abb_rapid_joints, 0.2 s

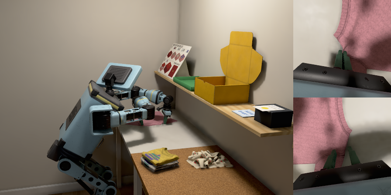R joints 125 -13 -90 85 -103 84 98, 431 188 829, 21 14 -97, 3 -99 -14, 37. L joints 131 20 -104 62 99 -90 -140, 639 189 814, -8 12 -99, 1 99 12, 3. Torso joints 291. Base. Camera -78 -1991 1636, 24 94 -25, 97 -24 1
T_ROB_R: MoveAbsJ [124.6,-12.7,-89.6,85.1,-102.6,84.1,97.7], vmax, fine, tool0;
T_ROB_R: g_MoveTo 37.1;
T_ROB_L: MoveAbsJ [130.8,20.2,-104.2,62.2,98.6,-90.3,-139.5], vmax, fine, tool0;
T_ROB_L: g_MoveTo 2.7;
Set_torso [291.3];
Set_base [0.0,0.0,0.0];

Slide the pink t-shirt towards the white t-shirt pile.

T_ROB_R: MoveAbsJ [125.3,-13.3,-89.2,82.8,-99.7,87.0,95.9], vmax, fine, tool0;
T_ROB_R: g_MoveTo 44.1;
T_ROB_L: MoveAbsJ [130.6,20.2,-104.2,62.0,98.6,-90.2,-139.6], vmax, fine, tool0;
T_ROB_L: g_MoveTo 0.0;
Set_base [0.0,-0.2,0.0];
